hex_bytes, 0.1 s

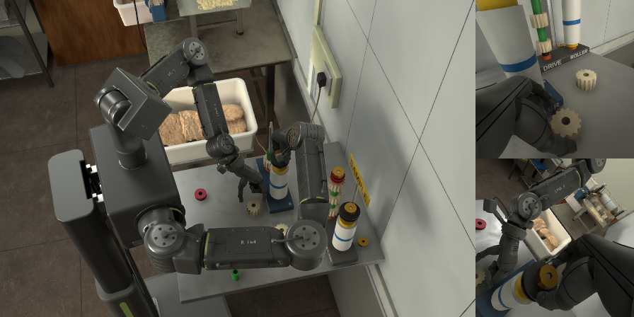R 74 1227 903, 0 100 0, -49 0 87, 27, tips 13 12 104, 13 67 105, 6 36 62, -8 34 56, -18 33 50. L -12 1428 874, -1 84 -54, -100 0 1, 39, tips 13 -4 105, 12 -74 105, 5 -36 62, -8 -34 55, -18 -33 50. Base. Camera 1476, -3 81 59, 100 4 0

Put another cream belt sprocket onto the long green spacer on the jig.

800800800800800800B9F7FF83F8008007BB800800800800800800800800800800800800800800800800854800800800800800800800800800800800800800800800800800800
